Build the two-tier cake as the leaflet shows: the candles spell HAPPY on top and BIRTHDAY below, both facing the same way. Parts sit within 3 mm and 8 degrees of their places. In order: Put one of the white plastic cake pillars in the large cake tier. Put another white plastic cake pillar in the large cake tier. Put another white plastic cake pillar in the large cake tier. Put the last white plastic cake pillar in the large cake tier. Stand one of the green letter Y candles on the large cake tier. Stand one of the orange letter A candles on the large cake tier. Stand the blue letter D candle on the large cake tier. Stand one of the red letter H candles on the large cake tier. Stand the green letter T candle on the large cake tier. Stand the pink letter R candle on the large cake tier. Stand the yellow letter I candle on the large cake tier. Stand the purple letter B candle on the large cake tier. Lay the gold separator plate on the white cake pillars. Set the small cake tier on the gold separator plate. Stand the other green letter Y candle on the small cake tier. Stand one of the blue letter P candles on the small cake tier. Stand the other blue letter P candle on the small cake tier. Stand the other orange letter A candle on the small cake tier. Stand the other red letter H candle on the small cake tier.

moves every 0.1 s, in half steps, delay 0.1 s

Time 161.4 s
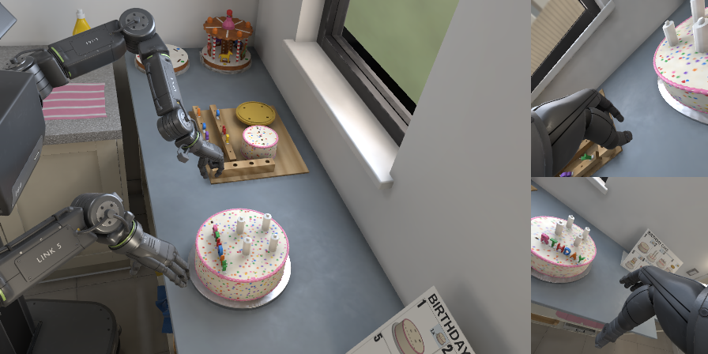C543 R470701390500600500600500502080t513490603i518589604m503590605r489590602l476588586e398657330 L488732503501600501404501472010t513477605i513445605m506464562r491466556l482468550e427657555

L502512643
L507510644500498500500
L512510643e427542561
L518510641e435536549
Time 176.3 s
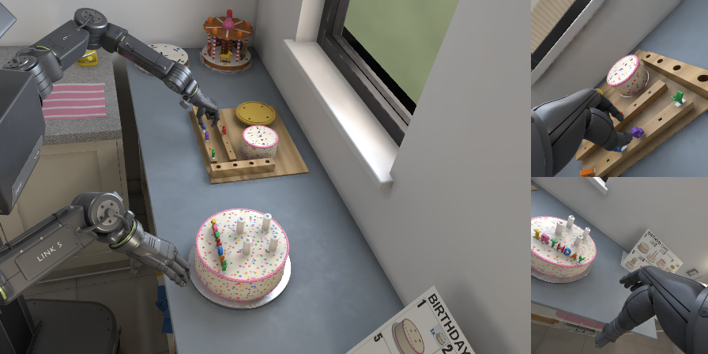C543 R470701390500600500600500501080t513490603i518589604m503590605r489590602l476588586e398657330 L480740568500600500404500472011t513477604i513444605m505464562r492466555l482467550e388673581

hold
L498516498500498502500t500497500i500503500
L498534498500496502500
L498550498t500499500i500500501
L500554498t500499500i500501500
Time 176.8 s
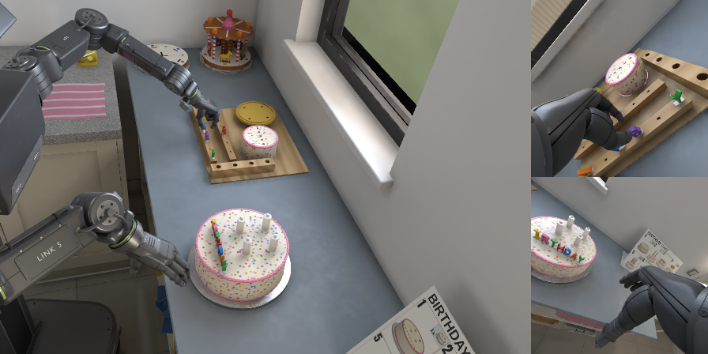C543 R470701390500600500600500501080t513490603i518589604m503590605r489590602l476588586e398657330 L480743568499600500404500471008t513475604i513446605m505464562r492466555l482467550e390673580

L498544498t500495499i501505499m500500498r500500498l500500499
L498526498t499497501i500505500m500500501r500500501l500500501
L498512498t499497500i500504500m500500501r500500501
Lt500498501i500503501r500500501l500500501
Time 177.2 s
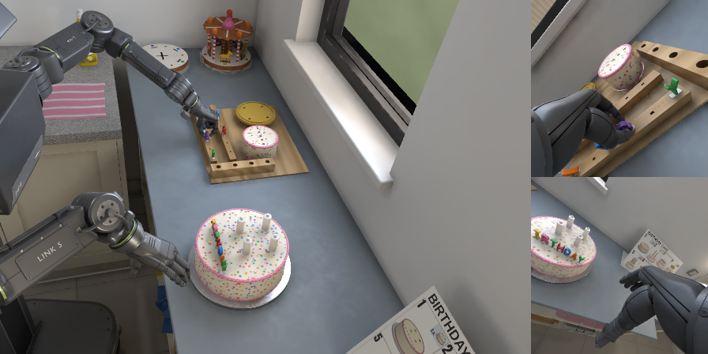C543 R470701390500600500600500501080t513490603i518589604m503590605r489590602l476588586e398657330 L480750568499600500405499470003t513472604i513449605m505464562r492466555l482467550e392674580

Lt500495500i500505500
Li500505500
Lt500495500i501506500
Lt500496498i501505498m500500499r500500499
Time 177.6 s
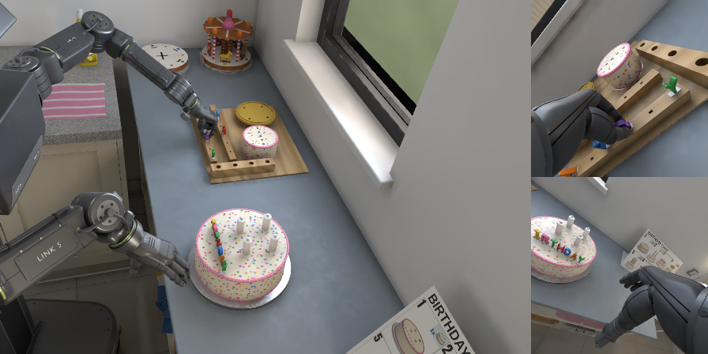C543 R470701390500600500600500501080t513490603i518589604m503590605r489590602l476588586e398657330 L480751568499600500405499470000t513470605i513452606m505464563r492466556l482467550e392674580

Lt500494497i501507497m500500497r500500497l500500498
Lt501493497
L498498500m500500497
Lt501494498m500500497r500500498l501500498
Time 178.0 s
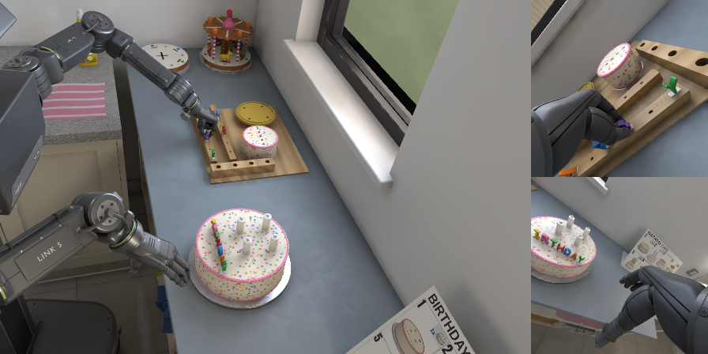C543 R470701390500600500600500501080t513490603i518589604m503590605r489590602l476588586e398657330 L481751568499600500405499470000t512470604i513453605m505464560r492466553l482467549e392674580

hold
hold
L498480498m500500498r500499498l500500498
L498460498
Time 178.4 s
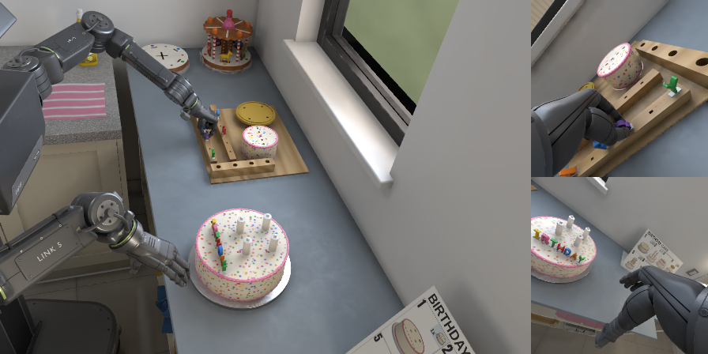C543 R470701390500600500600500501080t513490603i518589604m503590605r489590602l476588586e398657330 L480751568499600500405499470000t513470604i514453605m505463557r492466552l483467547e392674580

L499436494
L499420484
L504418452
L509428416
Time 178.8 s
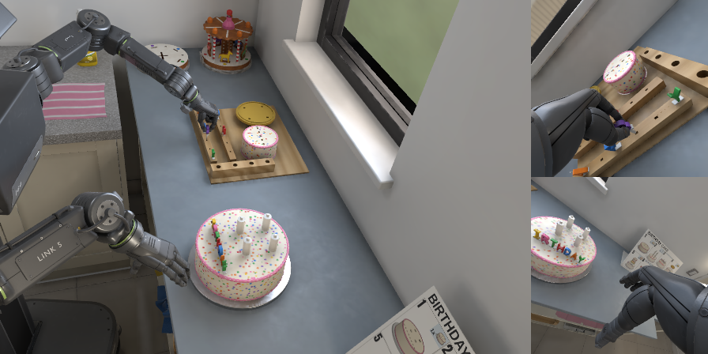C543 R470701390500600500600500501080t513490603i518589604m503590605r489590602l476588586e398657330 L481740566500600500405500470000t513470604i514453605m506463556r492465550l482467545e389673580

L512448385
L514466368500502498500
L513478360
L512484358
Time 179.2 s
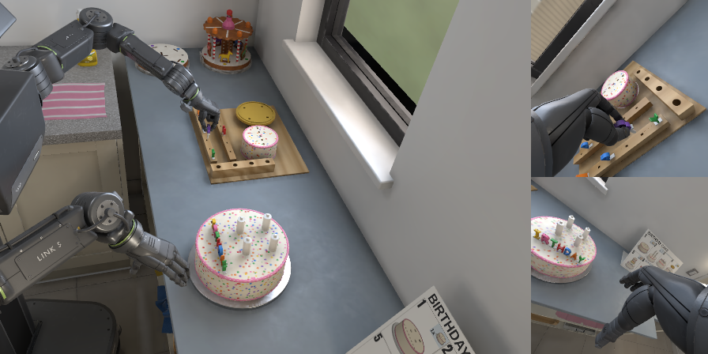C543 R470701390500600500600500501080t513490603i518589604m503590605r489590602l476588586e398657330 L483732548500600500404500471000t513470604i514453605m506463556r492465550l482467545e398670578

L512484356500502498500e591478456
L514486356
L514484358502502498500
L514486358
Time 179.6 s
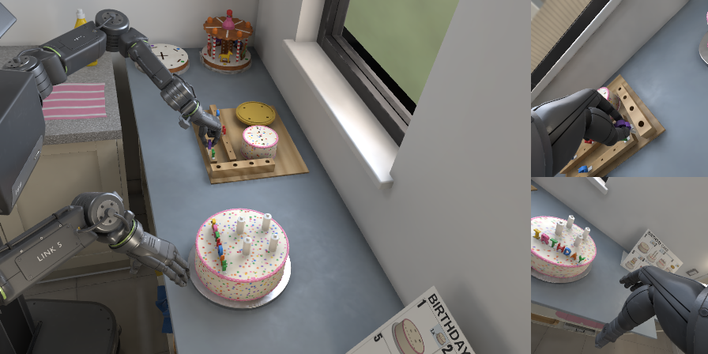C543 R470701390500600500600500501080t513490603i518589604m503590605r489590602l476588586e398657330 L486730525501600500404501471000t513470604i514453605m506463556r492465550l482467545e413667570

L512486356e599482417
L512486356e596466404
L512484356500502498500e591452390
L514484358e583436374
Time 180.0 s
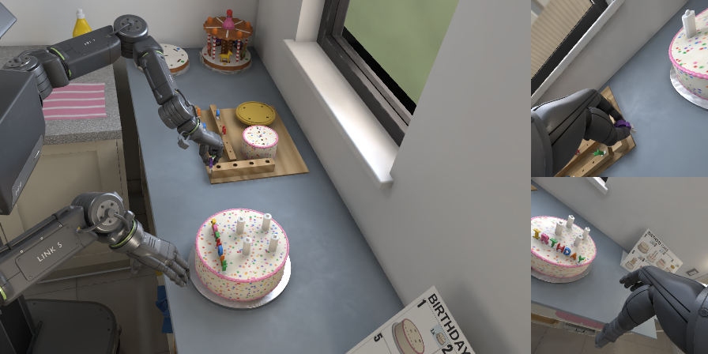C543 R470701390500600500600500501080t513490603i518589604m503590605r489590602l476588586e398657330 L488728501501600501404502472000t513470604i514453605m506463556r492465550l482467545e429662555

L514484358e572440370
L513484360500502498500e561446364
L513484362e549458365
L513486370e538476375
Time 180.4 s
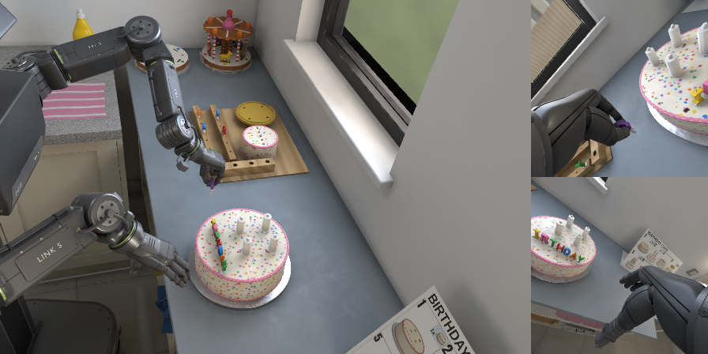C543 R470701389500600500600500501080t513490603i518589604m503590605r489590602l476588586e398657330 L491725477502600501404502473000t513470604i514453605m506463556r492465550l482467545e440653533

L509500398e529498400
L505514427
L502518461
L499514486
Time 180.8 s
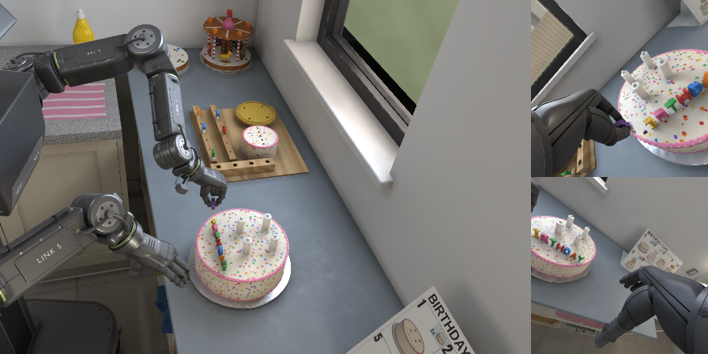C543 R470701389500600500600500501080t513490603i518589604m503590605r489590602l476588586e398657330 L493726461502600502404503473000t513470604i514453605m506463556r492465550l482467545e444653519

L497508497500500498500
hold
L498500502500500498500
Lt502494498r499499499l500499500
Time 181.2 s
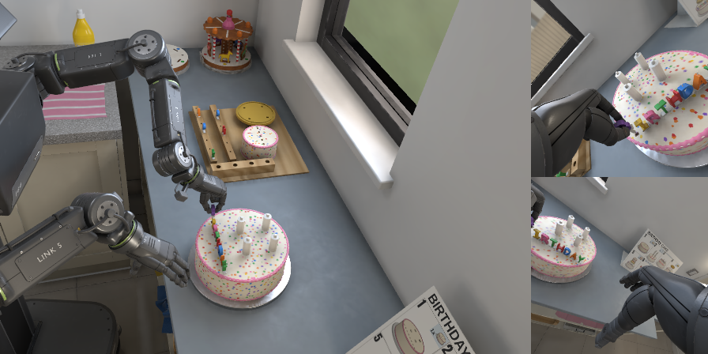C543 R470701390500600500600500502080t513490603i518589604m503590605r489590602l476588586e398657330 L493727459503600501404503473000t513470604i514453605m506463556r492465550l482467545e444654518

hold
hold
hold
hold
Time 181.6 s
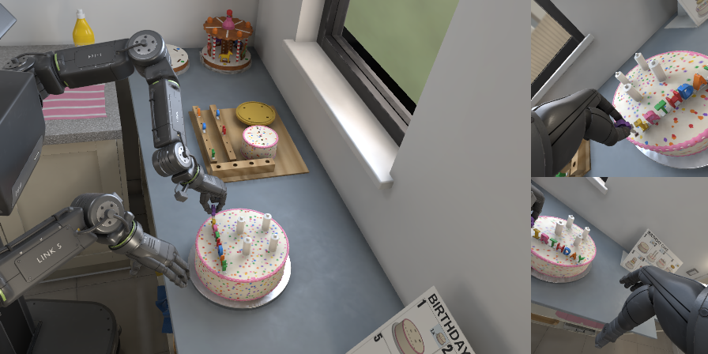C543 R470701389500600500600500501080t513490603i518589604m503590605r489590602l476588586e398657330 L493727460503600501404503473000t513470604i514453605m506463556r491465549l482466545e444654519

L497500505
hold
hold
L497498505
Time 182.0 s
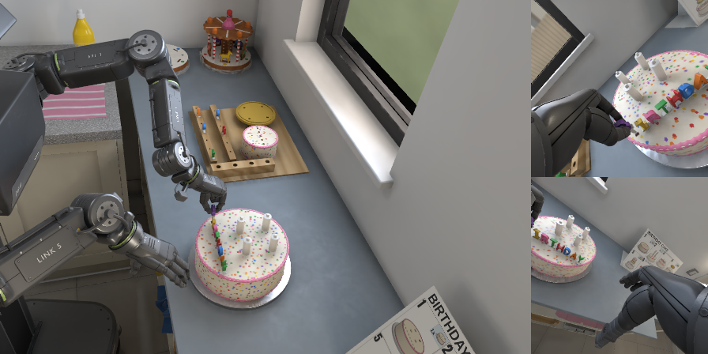C543 R470701389500600500600500501080t513490603i518589604m503590605r489590602l476588586e398657330 L493728460503600501404503473000t514470604i514453605m506463556r491465549l482466545e444654519

hold
hold
hold
L496500501502504500500
L496502501503506497500
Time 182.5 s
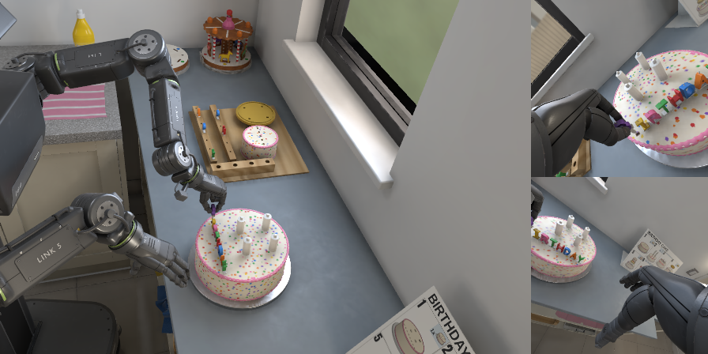C543 R470701389500600500600500501080t513490603i518589604m503590605r489590602l476588586e398657330 L493728460503600501404503473000t514470604i514453605m506463556r491465549l482466545e444654519

L496506501503508497500
L497510503
L497514503502504500500
L497514503
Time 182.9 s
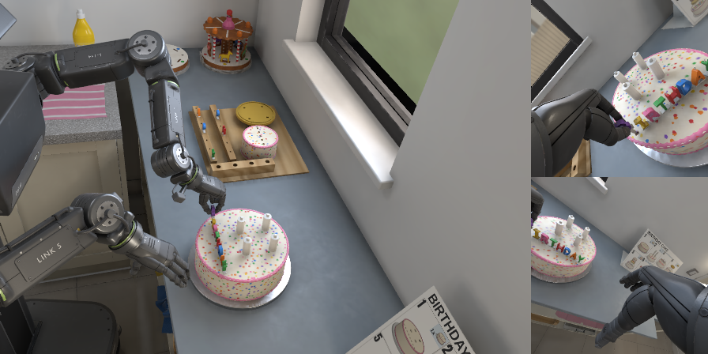C543 R470701389500600500600500501080t513490603i518589604m503590605r489590602l476588586e398657330 L492729460504600503403505477000t514470604i514453605m506463556r491465549l482466545e444655519

hold
hold
L498502502t500494499
hold
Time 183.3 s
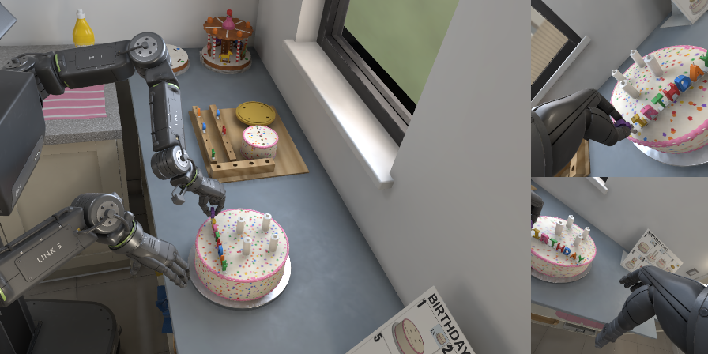C543 R470701389500600500600500501080t513490603i518589604m503590605r489590602l476588586e398657330 L492730460504600503403505477000t513470604i514453605m506463556r491465549l482466545e444655519

hold
hold
L496506501
L496512501
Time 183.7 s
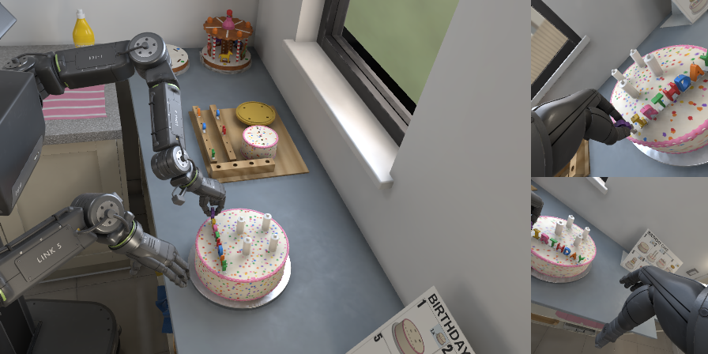C543 R470701389500600500600500501080t513490603i518589604m503590605r489590602l476588586e398657330 L492731460504600503403505477000t513470605i514453605m506463556r491465549l482466545e444656519

L496518501
L498520502t501495499i501504499
L498516502t500498500i500501500
L498512502t500501500i500499500
